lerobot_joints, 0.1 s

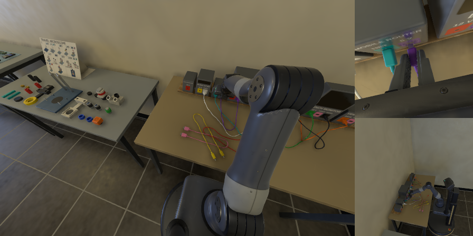R joints -9 39 77 -8 34 14, 663 81 61, 51 1 -86, 1 -100 0, 13. Torso joints 414. Base. Camera 13 177 593, 58 19 -79, 31 -95 0
{"j1.pos": -9.2, "j2.pos": 39.2, "j3.pos": 77.1, "j4.pos": -7.9, "j5.pos": 33.5, "j6.pos": 14.0, "grip.pos": 12, "t1.pos": 414.4, "forward.pos": 0.0, "left.pos": 0.0, "turn_left.pos": 0.0}

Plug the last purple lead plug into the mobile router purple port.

{"j1.pos": -9.1, "j2.pos": 39.9, "j3.pos": 76.0, "j4.pos": -7.7, "j5.pos": 34.0, "j6.pos": 13.7, "grip.pos": 0, "t1.pos": 414.4, "forward.pos": 0.1, "left.pos": 0.0, "turn_left.pos": 0.0}
